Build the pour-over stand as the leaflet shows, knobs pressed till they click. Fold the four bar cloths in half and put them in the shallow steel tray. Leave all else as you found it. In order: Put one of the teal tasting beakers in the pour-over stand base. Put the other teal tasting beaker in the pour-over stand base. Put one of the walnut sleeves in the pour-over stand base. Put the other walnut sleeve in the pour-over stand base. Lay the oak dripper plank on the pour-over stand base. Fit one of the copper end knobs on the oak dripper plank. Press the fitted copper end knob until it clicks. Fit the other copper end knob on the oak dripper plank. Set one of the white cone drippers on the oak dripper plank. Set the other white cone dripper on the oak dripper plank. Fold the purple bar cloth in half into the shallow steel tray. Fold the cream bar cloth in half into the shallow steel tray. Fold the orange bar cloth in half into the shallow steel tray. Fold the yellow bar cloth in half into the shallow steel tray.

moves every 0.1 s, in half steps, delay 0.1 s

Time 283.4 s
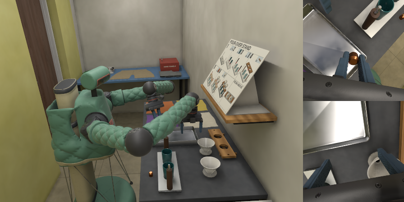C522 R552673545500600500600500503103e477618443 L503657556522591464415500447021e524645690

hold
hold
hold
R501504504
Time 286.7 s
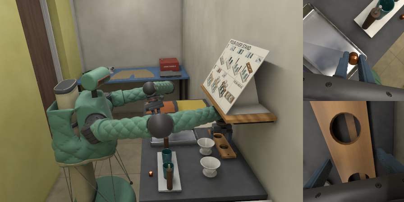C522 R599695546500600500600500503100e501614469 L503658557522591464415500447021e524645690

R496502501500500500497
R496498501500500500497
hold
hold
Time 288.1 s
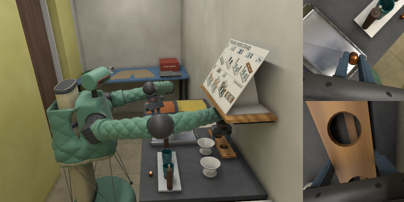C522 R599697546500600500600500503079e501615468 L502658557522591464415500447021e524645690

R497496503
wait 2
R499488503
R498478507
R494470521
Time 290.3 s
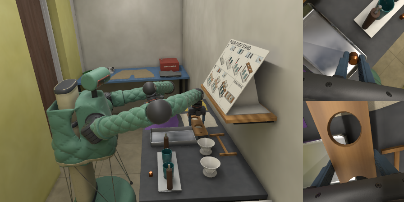C522 R565679581501600500600499502079e498600476 L502658557522591464415500447021e524645690

R448462452e462502449
R465466433500502500500e458510444
R479470423e458516444
R483470417e458520442
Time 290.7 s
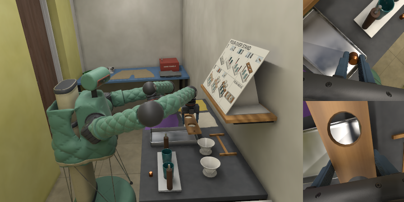C522 R554672572501600500600499502079e489599465 L502658557522591464415500447021e524645690

R484472421500502500500
R485472423498504501500
R484472421
R484474421e458528451
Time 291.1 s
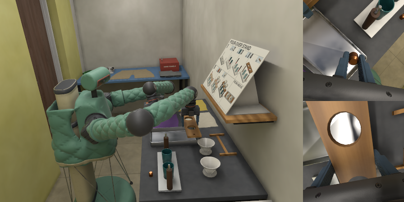C522 R551667555501600500600499500079e478602452 L503658556522591464415500447021e524645690

R484474421500502500500
R483474417
R482474420
R482476420e456536456
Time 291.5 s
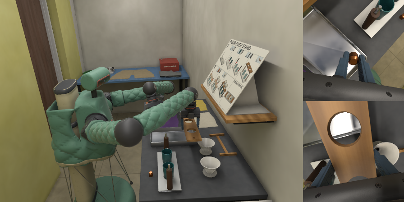C522 R548662538500600500600500499079e467606441 L503658556522591464415500447021e524645690

R481476418
R482478420
R480476420
R478478421
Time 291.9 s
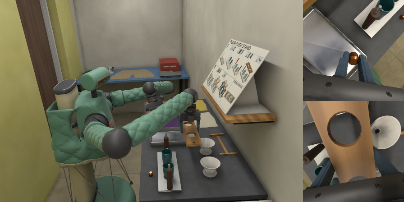C522 R545658520500600500600500499079e455613432 L503658557522591464415500447021e524645691

R474478422e460542467
R458484432e455550464
R441490444
R429494456
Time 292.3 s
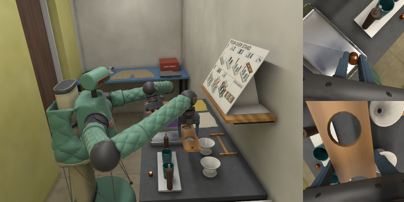C522 R539655504501600500600499499079e444622424 L503658557522591464415500447021e524645691

R422496461
R422498461
R424500462
R431504470
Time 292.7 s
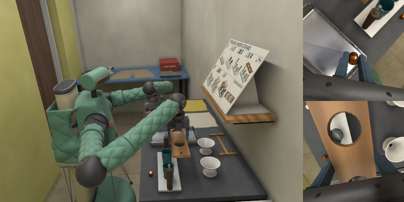C522 R524655495501600500600499499079e431634417 L502658557522591464415500447021e524646691

R441510480
R456510489
R474510498
hold
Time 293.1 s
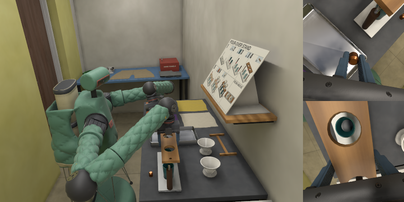C522 R513657489501600500600499499079e423645413 L502658557522591464415500447021e524646691

hold
hold
hold
R496498501
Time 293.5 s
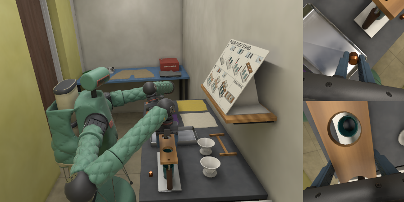C522 R511658489500600500600500499079e422646413 L503658557522591464415500447021e524646691

hold
R496500501
R497504503
R497506503
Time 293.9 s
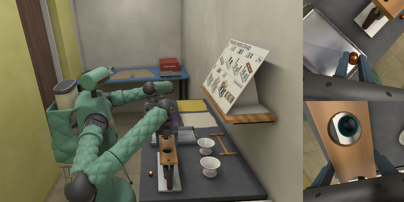C522 R511659489500600500600500499079e421647413 L502658557522591464415500447021e524646691

R498508501
R498508501
R497508503
R497506503
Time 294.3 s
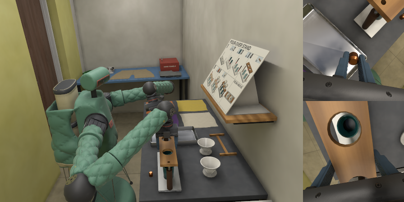C522 R511662489500600500600500499079e421648412 L502658557522591464415500447021e524646691

R497506503
R499504503
hold
hold
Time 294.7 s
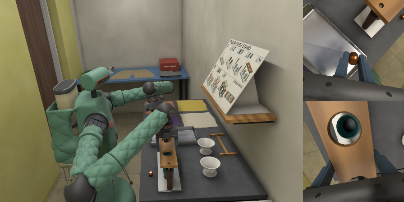C522 R511664489500600500600500499079e421649412 L502658557522591464415500447021e524646691

R496496501
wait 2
R499496503
R499498503
R499502503
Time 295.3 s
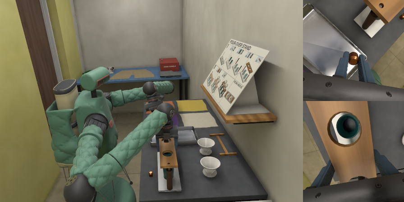C522 R511664489500600500600500499079e421649412 L502658557522591464415500447021e524646691

R496504501
R496506501
R496508501
R499508503
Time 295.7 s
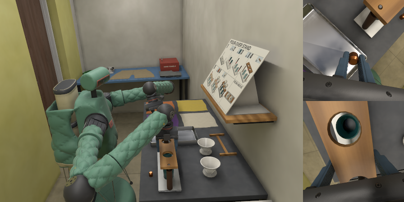C522 R511665489500600500600500500079e420650412 L503658557522591464415500447021e524646691

R499508503
R499504503
R496500501
hold
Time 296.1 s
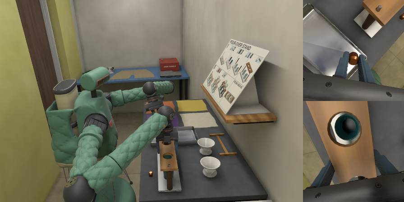C522 R511668489500600500600500499079e420651412 L502658557522591464415500447021e524646691

hold
R499496503
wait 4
R496498501
hold
hold
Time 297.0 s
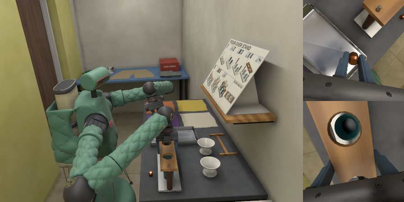C522 R511668489500600500600500499079e420651412 L503658557522591464415500447021e524646691

R499496503
hold
hold
hold
R498496501500500500523
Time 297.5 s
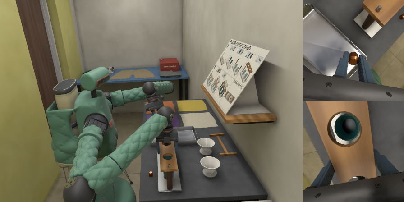C522 R511668489500600500600500499079e420651412 L502658557522591464415500447021e524646691

hold
hold
R497498503
hold
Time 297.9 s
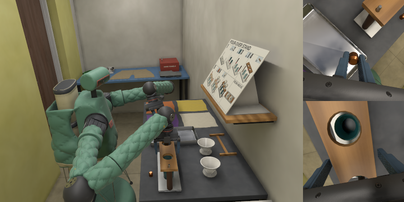C522 R511668489500600500600500499102e420651412 L502658557522591464415500447021e524646691

hold
hold
R498486501
R498474501
R496454501
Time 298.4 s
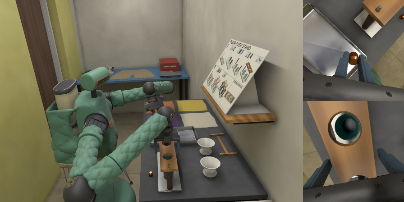C522 R511667489500600500600500499102e420651412 L503658557522591464415500447021e524646691

R494442500500502500497
R487442498500508500500
R480454496502518499500
R478472497502526499495
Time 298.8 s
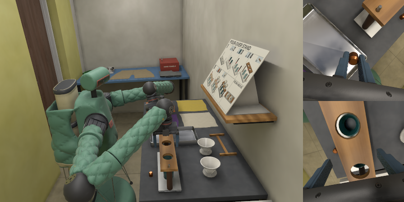C522 R509657488500600500600500495099e421648412 L503658557522591464415500447021e524646691

R480484496501532497491
R478492497504534499500
R475494496504534499495
R475496496504534499500
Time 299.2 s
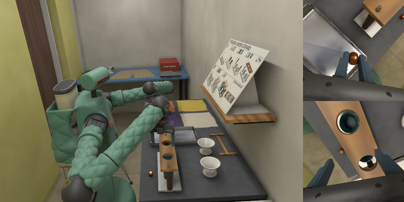C522 R505654487502600502596499473085e418651412 L502658557522591464415500447021e524646691

R475496496504534499496
R475498496504534499500
R475498496502534499495
R475498496502534499500
